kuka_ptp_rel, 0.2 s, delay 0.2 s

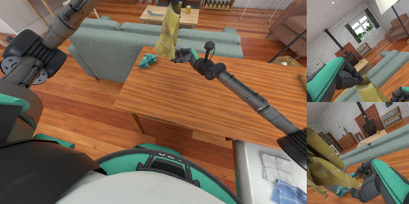R joints 52 32 -61 88 51 -15 79, 608 44 914, 9 94 -34, 100 -10 0, 36, tips 15 21 124, 21 72 126, 4 73 125, -12 73 122, -28 74 109. L joints 79 40 -53 113 36 -72 48, 595 71 1142, 48 -14 -86, -84 22 -50, 0, tips 10 -43 125, 20 -45 124, 4 -54 128, -12 -47 122, -28 -49 109. Torso joints 244. Base. Head 15 54. Camera 122 19 1278, 46 15 -87, 26 -97 -3

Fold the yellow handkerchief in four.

R: GRIP(36.3)
R: SET_index({index_x 0.0, index_y -1.0, index_z 0.0})
